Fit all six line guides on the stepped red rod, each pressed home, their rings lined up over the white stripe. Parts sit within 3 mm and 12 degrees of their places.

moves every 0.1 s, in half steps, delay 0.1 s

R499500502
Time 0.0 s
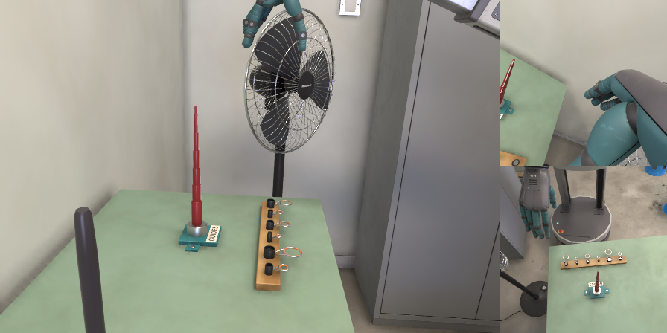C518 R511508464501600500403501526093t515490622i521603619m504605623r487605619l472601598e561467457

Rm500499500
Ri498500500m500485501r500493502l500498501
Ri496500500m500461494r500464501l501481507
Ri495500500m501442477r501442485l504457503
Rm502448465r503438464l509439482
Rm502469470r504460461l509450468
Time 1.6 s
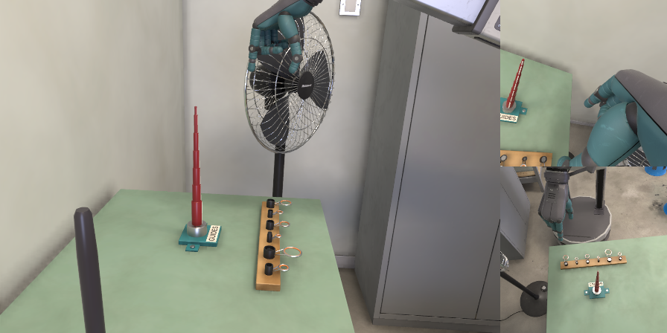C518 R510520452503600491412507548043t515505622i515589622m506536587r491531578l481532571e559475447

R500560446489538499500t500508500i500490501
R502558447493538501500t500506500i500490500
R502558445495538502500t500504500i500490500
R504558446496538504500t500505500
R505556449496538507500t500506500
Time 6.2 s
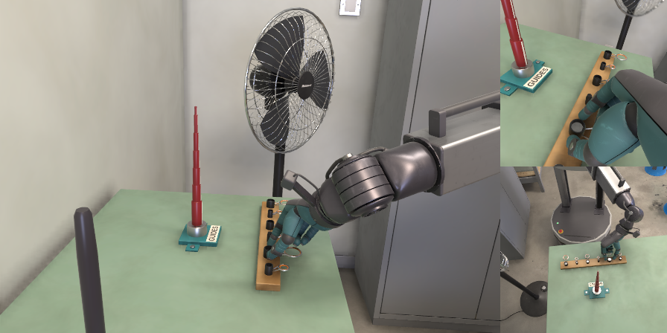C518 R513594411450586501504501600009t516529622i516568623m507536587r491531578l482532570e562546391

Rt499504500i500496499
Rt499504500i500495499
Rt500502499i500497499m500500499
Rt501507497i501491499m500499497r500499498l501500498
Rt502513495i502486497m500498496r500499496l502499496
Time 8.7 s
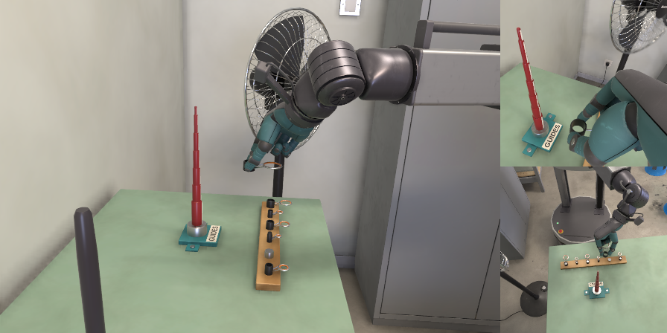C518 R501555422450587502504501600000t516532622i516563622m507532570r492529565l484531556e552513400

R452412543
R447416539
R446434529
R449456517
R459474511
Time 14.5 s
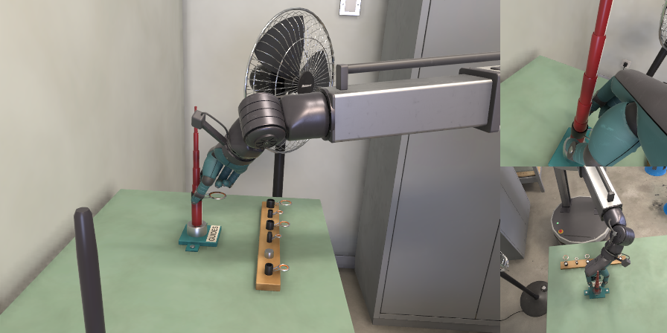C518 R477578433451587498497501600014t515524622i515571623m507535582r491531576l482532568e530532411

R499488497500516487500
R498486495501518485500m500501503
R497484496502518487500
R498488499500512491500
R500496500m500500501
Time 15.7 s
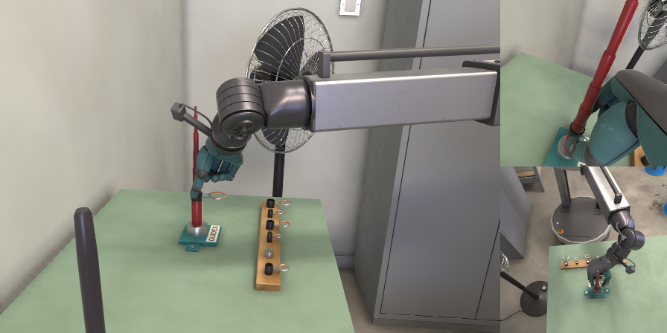C518 R477575432461592504511500599010t515527622i515568623m507536587r492531578l482532570e521527407

Ri501495499
R499500502t500503500
R499500502t500504500i499505500
hold
Rt500504500i500506500
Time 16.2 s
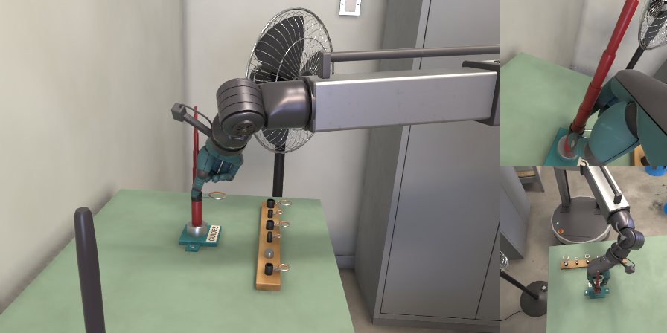C518 R477575433461592504511500599004t515532622i516565622m507536587r492531578l482532570e521527407

Rt500504500i500505500
Ri500505500
Rt500503500
Rt500502499i500498501r500500499
Rt502513494i502486498m500499497r500499497l501500498
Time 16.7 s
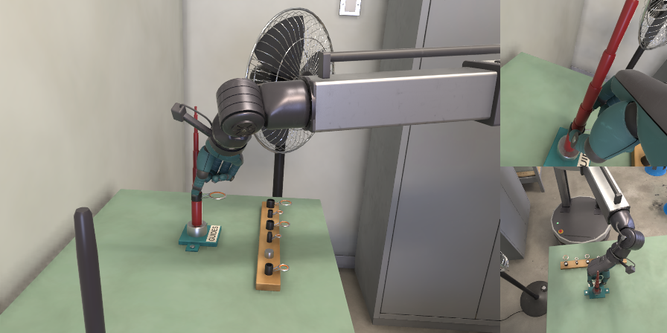C518 R477575432461592504511500599004t515536622i515573622m507536587r492531578l482532570e521527407

Rt503524488i503473494m500498496r500499496l501499496
Rt505531483i505468489m500498496r500499496l502499496
Rm500498496r500499496l501499496
Rt505530483i505473490m500498496r500499496l501500496
Rm500498496r500499496l501499496
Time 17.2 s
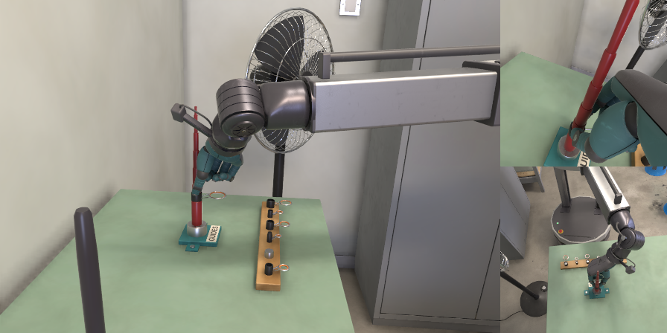C518 R477575432461592504511500599000t515539621i515564622m507535583r492530574l483531565e521527407

Rm500499496r500499496l501500496
Rm500499496r500499496l501500496
hold
Rm500499496r500499496l500500497
Rm500499496r500500496
hold
Rm500499496r500500497
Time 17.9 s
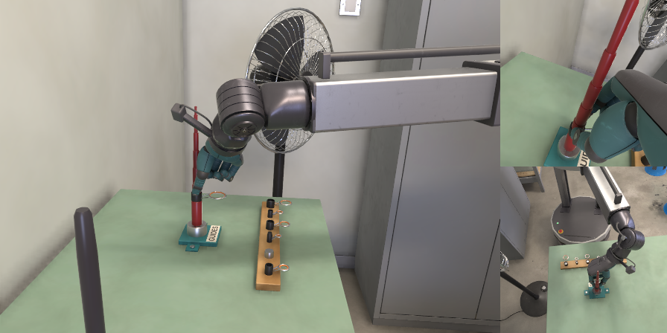C518 R477575432461592504511500599000t515539621i515564622m507533575r492529566l483531557e521527407

hold
Rm500500496r500500497
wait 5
R499506502
R498512499
R498516499
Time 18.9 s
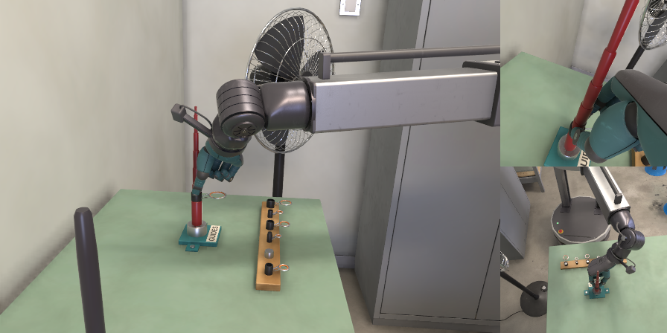C518 R477575432461592504511500599000t515540620i515565622m507532570r492528564l483531557e521528407

R498520499
hold
hold
R496524498
R496528498
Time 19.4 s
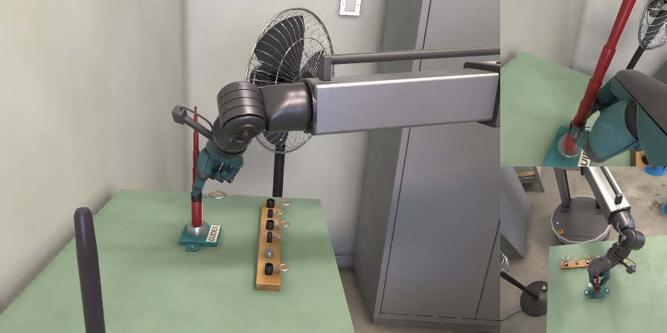C518 R477575432461592505511500599000t516541620i515565622m507532570r492528564l483531557e521528407

R496530498
R496532500
R494532499
hold
hold
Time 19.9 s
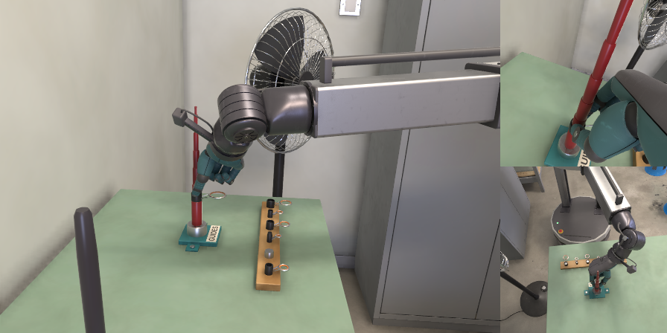C518 R477576431460592505511499599000t518543619i515567622m507532570r492528564l483531557e521530406

Rt502525486i505469489
R493530501
R493534501
R492538498
R489538499
R489538499
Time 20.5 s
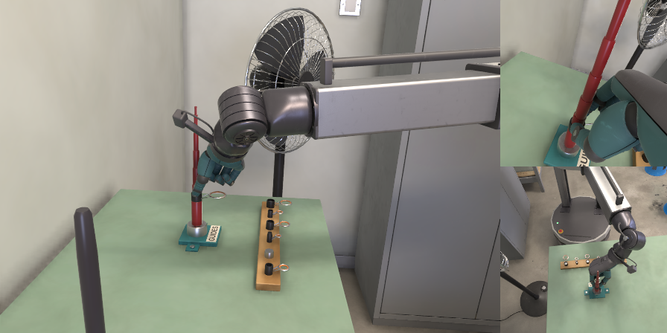C518 R478577431460592506511499599000t519543618i518569623m507532570r492528564l483531557e521530405

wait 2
R490534502t500519492i502473492m500500499
Rt499514494i501478494
R491532505t498512496i500481496
Rt498510497i500483497
R494524508t499508498i501484497
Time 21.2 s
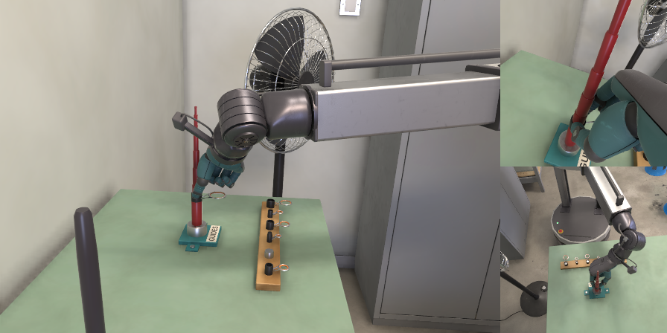C518 R478578431461592506511499599000t518544618i516571623m507532570r492528564l483531557e521531405

R496524509t499506499i501485497
R496524509
Ri501488498
R497508505i501491499
R496508507i501492499
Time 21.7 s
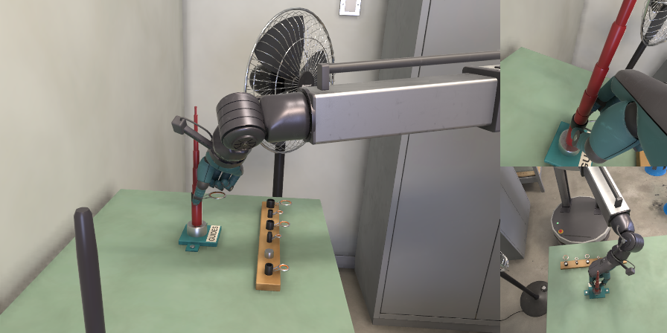C518 R477579432461592505511500599000t515539620i515569622m507532569r492528564l483531557e521532406

R496504507t503510497
R497500505i501493499
R497496505
R497492505i501494499
R497488505
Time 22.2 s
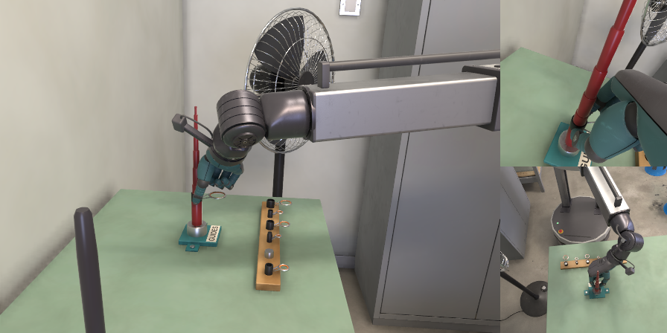C518 R477579432461592504511500599000t515538621i515569623m507532569r492528564l483531557e521531407

R497488505t504513494
R498490504t505514494
hold
Rt506514494i500495499
hold
Rt505511496i500496500
R498494504t502504499i501499500r500500499
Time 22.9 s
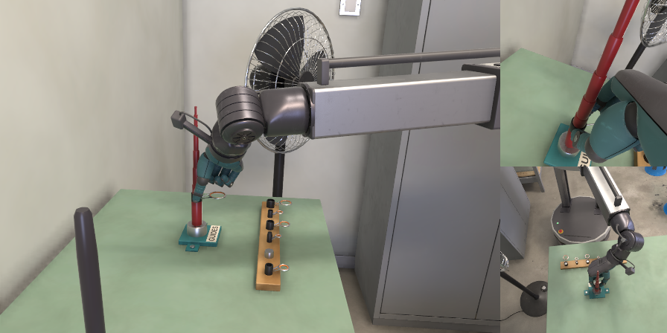C518 R477578432462592504511500599000t514538621i515569622m507532569r492528564l483531557e521530407

R498496504t500499500i501500500r500500499
Ri501500500r499500500
R500496504t500499500i500501500r499500500
R501492503r500500499
R505488503t501499500i500503500r500500499
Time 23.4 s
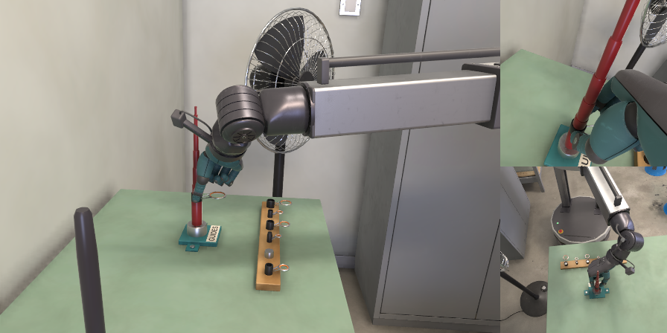C518 R477577432461592504511500599001t513535622i516569623m507532569r492528565l483531557e521529407

R513484500t501499499i500502500
R525480499t501498499i500501499m500500501r500500501l500500501
R546480498t501495500m500500503r500501506l500500502
R566484502t501492501i499500500m500502511l500500508
R583494512501498503500m500501508l500500508
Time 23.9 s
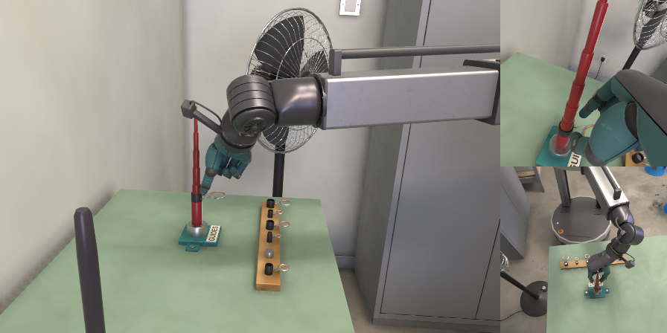C518 R483573432461592504511500599004t514533621i516571622m507532570r492529566l483531557e527526407

R591504527500496504500m499503511r499502508l500501509
R584514551501496507500t500498500i500498500m499502507r499501503l499501507
R570522570501496507500m500502507r499501503
R558526582501494507500m500501503r500501502
R553526587501494507500m500501503l500501502
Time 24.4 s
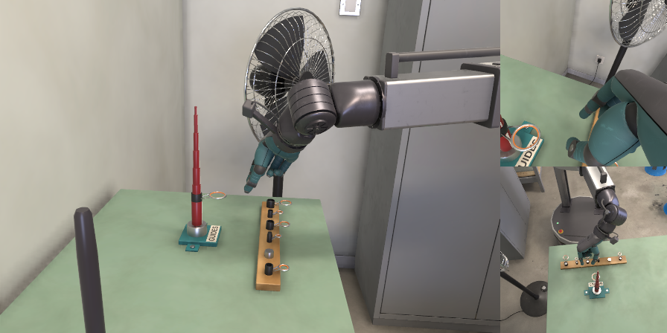C518 R504574441456590503508500600012t515526622i515571623m506535584r491531576l482531568e551528416

R553528587501494507500
R550532583501494507500
R541540567499496506500l501501501
R526544546500498504500
R512538526
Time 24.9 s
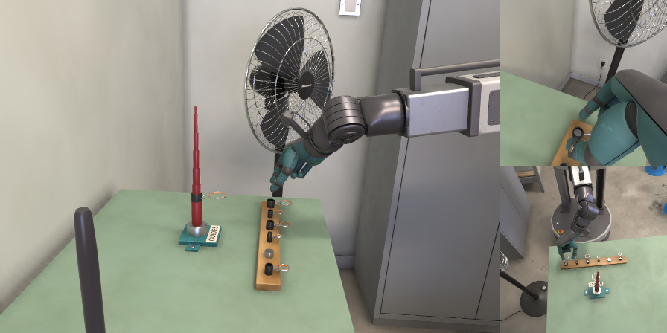C518 R516582462450587500502501600012t515526622i515570623m506536587r492532578l482532570e568536434

R505528512l500500501
R502516505
R499506502
hold
hold
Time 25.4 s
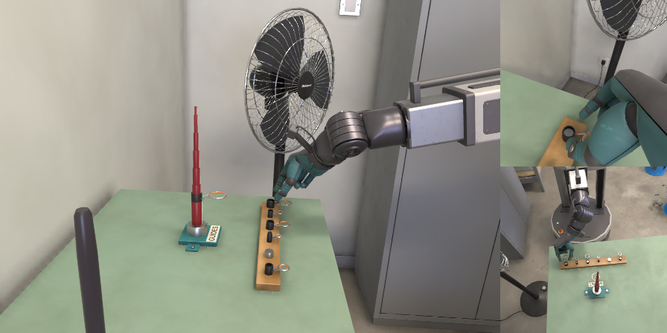C518 R518589465450586501502500600012t515526622i515570623m506536587r492532578l482532571e570541437

R491514500500502500500t501502500i500499500
R485528499500504500500t500505500i500496500
R485528499t500505500i500496500
R488520501t500505500i500495500
R493510501t500505500i500495500
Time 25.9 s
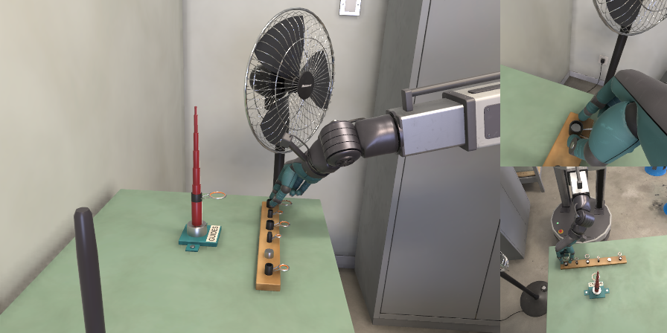C518 R516593465450586502504500600006t515530622i515567623m506536587r492532578l482532571e567545436

Rt500505500i501495499
R499502502t500504500i500499500
Rt500501499i500498500
Rt501507497i501492498m500500498r500499498l501500499
Rt501512495i502485497m500498496r500499496l502499496
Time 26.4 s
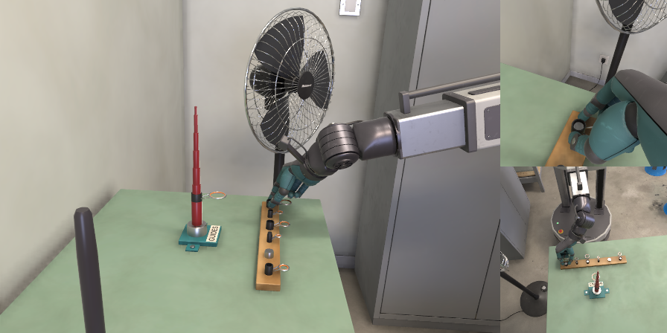C518 R515594465450586502504500600002t515533622i515565623m506536587r492532578l482532571e566546436

Rt502514495i503484496m500498496
Rm500498496r500499496l502499496
Rm500498496r500499496l502499496
Rt502514495m500498496r500499496l501499496
Rm501499496r500499496l501499496
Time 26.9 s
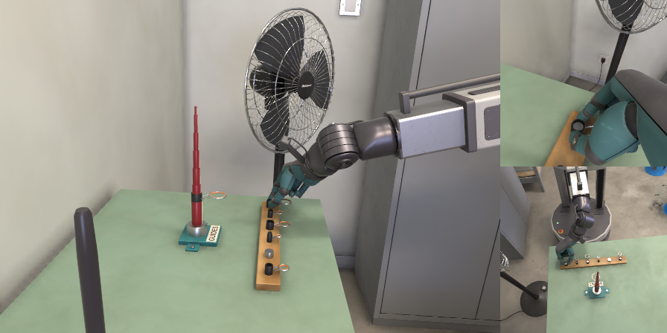C518 R515594465450586502504500600000t515534622i517563622m506533581r492530573l483530564e567546436

Rm501499496r500499496l501500496
Rm500499496r500499496
Rm500499496r500499496
R499498502t503514495i501485496m500499496r500499496l500500498
R499490502
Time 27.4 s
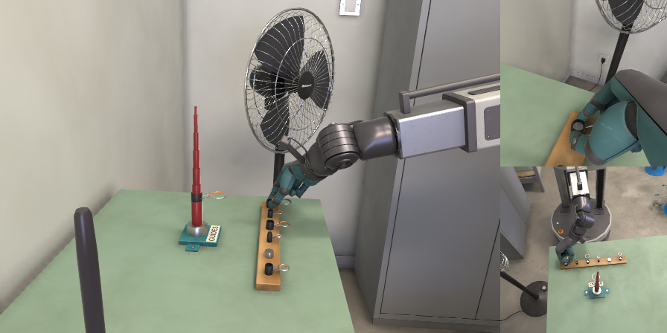C518 R515594465450586502504500600000t515534622i517563622m507532575r492529568l484530559e566546436

R498476499m500500497r500500496l500501499
R496444496t503511496i502488497l500501499
R491414491t502507498i501492499m500501498
R482402478t501505498i501494499r499501498l501500501
R469402463t500507498i501493499m500501500
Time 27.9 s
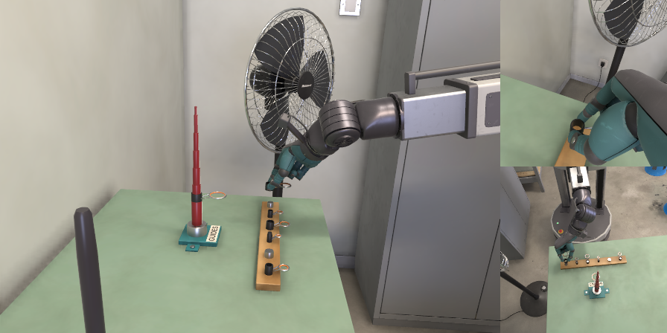C518 R514580463450586502504500600000t516534622i516563622m507532571r492528565l483531557e566537435

R459406448500502500500t500509497i501491498
R454410444t500511496i501490498m500500499r500500498
R451414440t501513495i502488497
R453414441t502514495i502487497l501500500
R453414441t502515495i502486497
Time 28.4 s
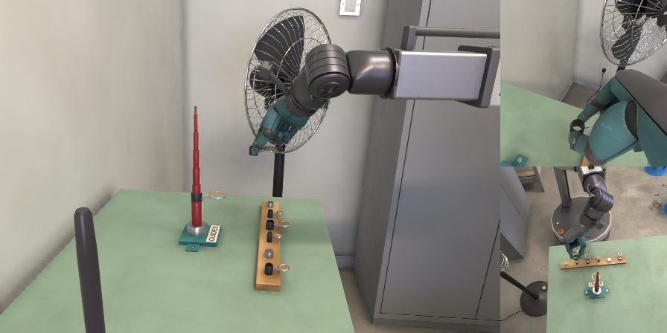C518 R503556449450587502505500600000t515534622i516562622m507532570r492529565l483531557e556516424

R452412443t502514495
R449414446
R445418448t502515494l500500501
R443434463
R445454480
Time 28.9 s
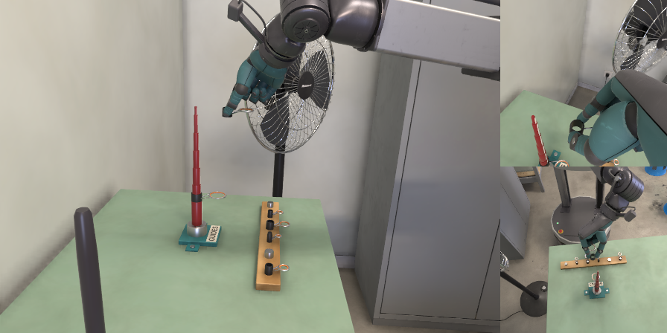C518 R490534434450587502505500600000t516533622i516561622m507532570r492529564l483531557e543497411

R455472496
R468484502
R483494503t501511496i501492498
Rt500507498i500496499
Rm500500502r500501499l501500502
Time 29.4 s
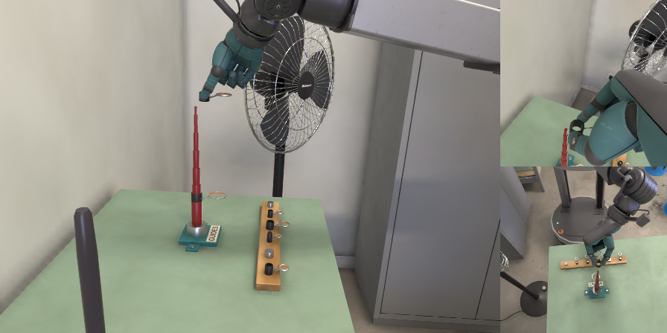C518 R481529432450587502505500600000t516533622i516561622m507532570r492529564l483531557e533491408

Rr500501500
R496500503t501506498i501494499m500500503l501500503
R484500505499498497500
R473504509498498495500
R478514509
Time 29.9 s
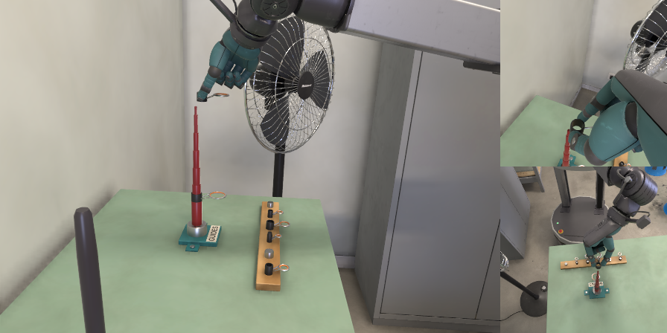C518 R479529433451587502504500600000t516534622i516563622m507532573r492530565l483530558e531491409

R491526505498500499500
R499542502t500506498r499500500
R501558503
R499570502
R499578502
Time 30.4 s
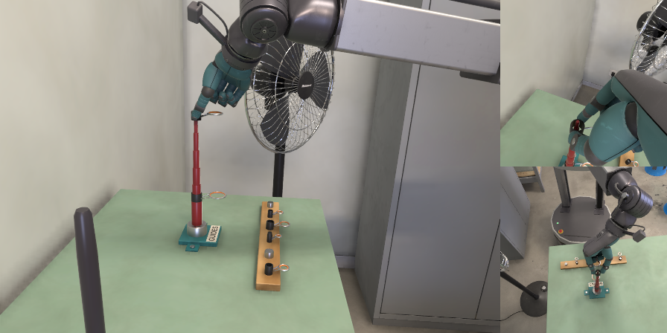C518 R478540433452588501504501600000t515533622i516562622m507532573r492530566l483530559e528497410

R499576502
R501570503
R499554502
R499540502
R500528500
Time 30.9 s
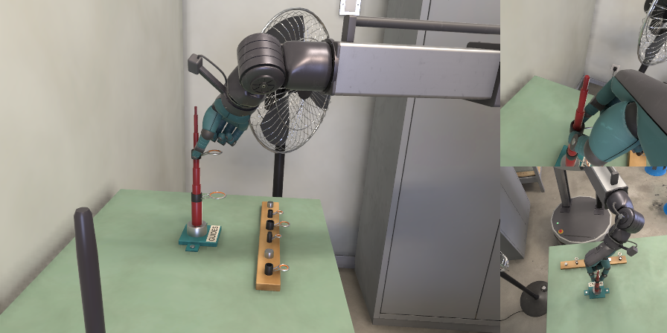C518 R477557433452588501504501600000t515533622i516562622m507532573r492530566l483530559e528513410

R502520501
R501516503
R501512503
R499506502
hold
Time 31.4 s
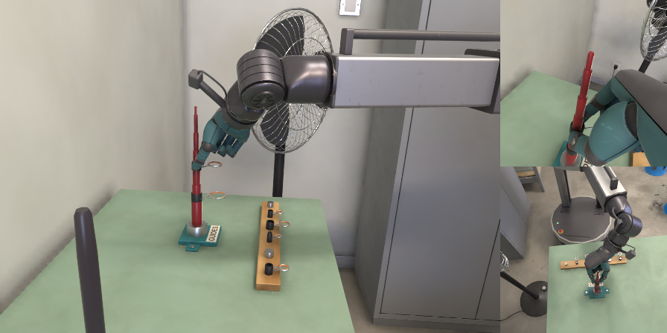C518 R478562433452588501504501600000t515533622i516562622m507532573r492530566l483530559e528518410

R499500502
hold
R499502502
R499510502501502498500
R500522500501504498500
R500526500500506500500
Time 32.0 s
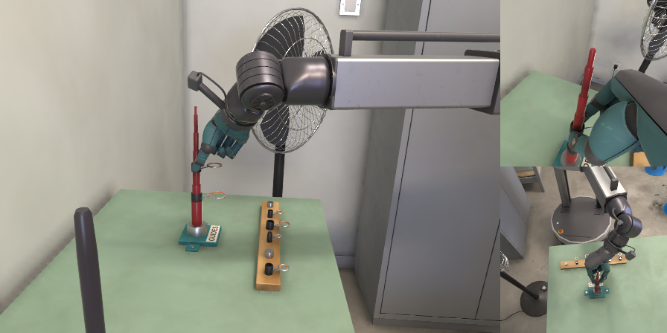C518 R478563433452588501504501600000t515533622i516562622m507532573r492530566l483530559e528519409

R499522502500506500500
R499518502
R499514502
hold
hold
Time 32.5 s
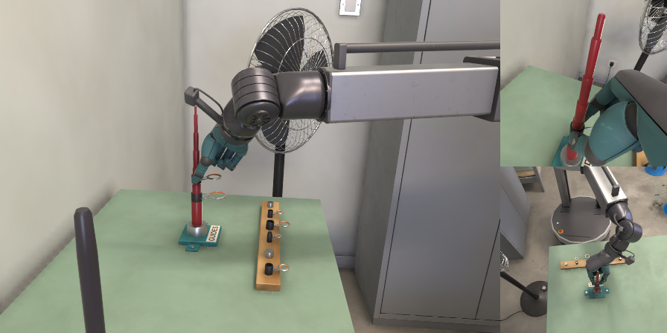C518 R477569433452588503508501600000t515533622i516562622m507532573r492530566l483530559e527524408

hold
hold
Rt501505499i501496499
Rt500502500i500499500l500500501
Rt500499500i499500500r500500499l499500500
Ri500501500r501500500l501500500
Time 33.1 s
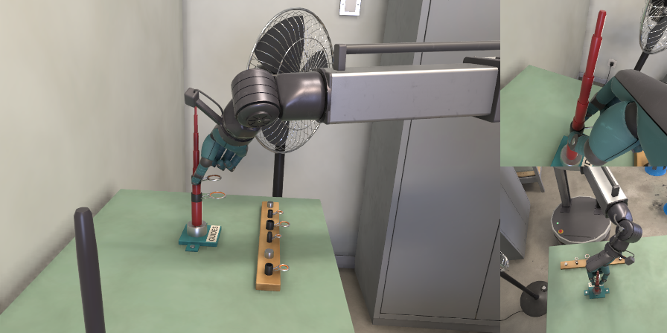C518 R477569433452588503508501600000t515533622i516564622m507532573r492530566l482530559e527524408

Rt500499500r501500500l501500500
Rt500499500i500501500r499500500
Rt500497500i499503501r499500500
Rt500494500i499505501m500501503r499500503l500500502
Rr500501507l500499505
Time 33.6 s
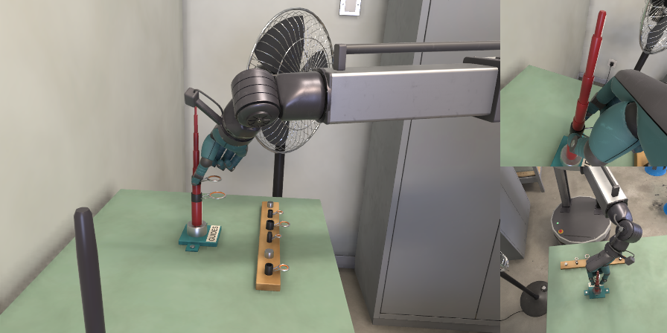C518 R477569433452588503508501600004t515530622i515566623m507532573r492530567l482530559e527524408

Rm499503510r500501507l500501508
Rr499501507l500501506
Rm499502505r499501503
R502498501498500499500m500501503r500501503l500501502
R500494500498502495500m500501503r500501502l500501502
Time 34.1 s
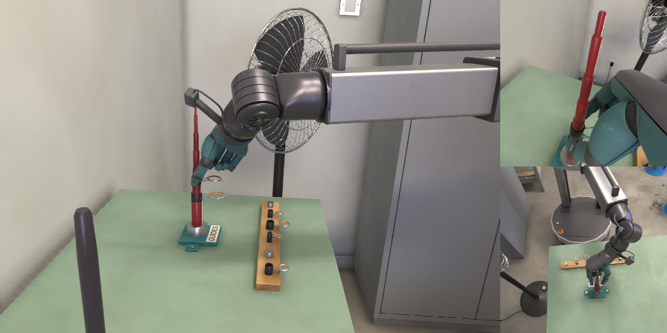C518 R477569433453588503508501600011t515526622i515569623m506535583r491531576l482531566e527524408

R496490500498504490500l500501502
R494488499500504487500m500501502l500501503
R496490500500504487500
R497492501m500500501
R499496502
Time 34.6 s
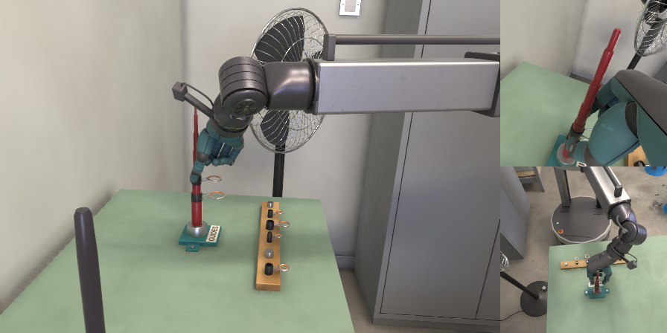C518 R477567433461592504511500599012t515526622i515569623m506536586r491532578l482532570e522521408

hold
hold
Rt500502500i500496500
Rt500505500i501493499
R501500503t500505500
Rt500505500
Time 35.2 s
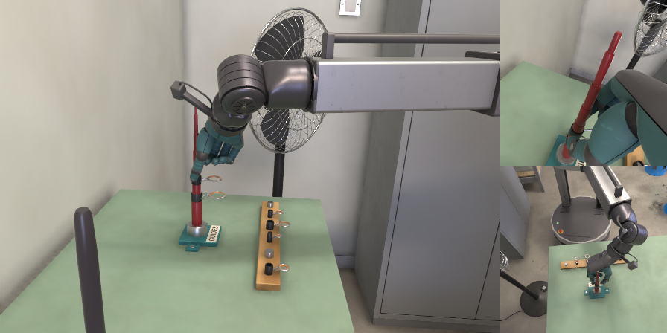C518 R477566433461592504511500599007t515529622i515565622m506536587r491532578l482532570e521520407

Rt500504500i499504501
Rt500504500i499506501
Rt500504500
Rt500504500i500502500
R499500502t500504500
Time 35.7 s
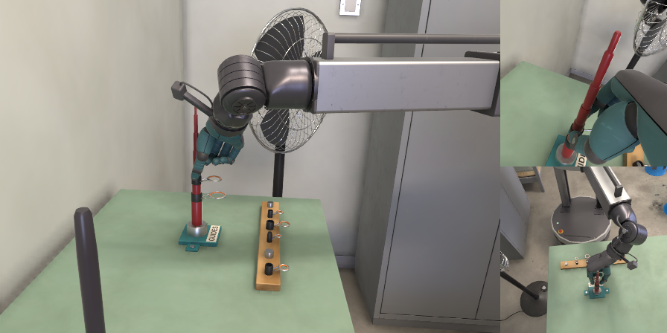C518 R477566433461592504511500599003t515535622i515569623m506536587r491532578l482532570e521520408

Rt500504500
Rt500500499
Rt501508496i501491498m500500499r500499498l501500500
Rt502520490i503478494m500498496r500499496l501500497
Rt505531483i506467488l502499496
